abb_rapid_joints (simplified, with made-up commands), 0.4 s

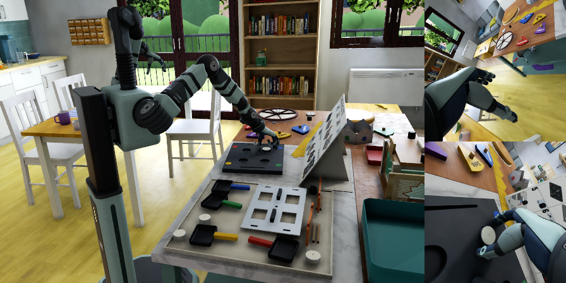R joints 125 -10 -2 93 5 3 21, 608 -187 887, 0 1 -100, 97 -22 -1, 65, tips 13 0 105, 20 76 105, 5 77 105, -9 34 54. L joints 161 -7 -86 110 -78 -31 -15, 346 424 1200, 0 0 -100, -100 0 0, 81, tips 13 10 103, 18 -89 104, 3 -89 105, -11 -90 102. Torso joints 719. Base. Camera -368 -1379 1518, 46 81 -36, 86 -51 -5
T_ROB_R: MoveAbsJ [125.2,-9.9,-2.4,93.0,5.0,2.6,20.9], v10, fine, tool0;
T_ROB_R: g_MoveTo 64.6;
T_ROB_R: Set_thumb [12.8,-0.4,104.6];
T_ROB_R: Set_index [20.1,76.2,105.4];
T_ROB_R: Set_middle [4.9,77.5,105.3];
T_ROB_R: Set_ring [-8.5,34.0,54.5];
T_ROB_L: MoveAbsJ [160.6,-7.2,-85.8,109.9,-77.9,-31.2,-14.8], v10, fine, tool0;
T_ROB_L: g_MoveTo 80.6;
T_ROB_L: Set_thumb [12.6,10.3,103.3];
T_ROB_L: Set_index [17.7,-89.0,104.3];
T_ROB_L: Set_middle [3.3,-89.5,105.3];
T_ROB_L: Set_ring [-10.5,-90.1,102.1];
Set_torso [718.7];
Set_base [0.0,0.0,0.0];

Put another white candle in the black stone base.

T_ROB_R: MoveAbsJ [132.1,-7.4,-4.0,100.0,4.7,2.4,20.9], v150, fine, tool0;
T_ROB_R: g_MoveTo 62.6;
T_ROB_R: Set_thumb [12.8,1.2,104.6];
T_ROB_R: Set_index [20.1,76.5,105.4];
T_ROB_R: Set_middle [4.8,77.4,105.0];
T_ROB_R: Set_ring [-8.5,34.2,54.7];
T_ROB_L: MoveAbsJ [160.6,-7.3,-85.8,110.0,-78.0,-31.2,-14.8], v10, fine, tool0;
Set_base [-0.1,0.0,0.0];
